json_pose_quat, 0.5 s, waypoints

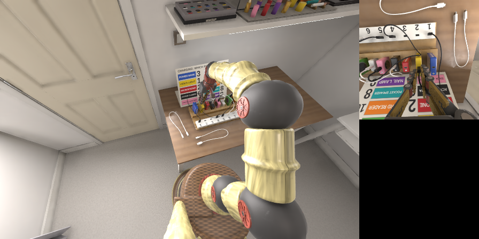R 599 32 147, 11 3 -99, -26 96 0, 9. Base. Camera 44 192 816, 51 0 -86, 1 -100 0
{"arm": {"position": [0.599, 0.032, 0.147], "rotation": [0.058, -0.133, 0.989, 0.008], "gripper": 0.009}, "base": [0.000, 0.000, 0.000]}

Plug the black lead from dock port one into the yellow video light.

{"arm": {"position": [0.599, 0.032, 0.132], "gripper": 0.001}}
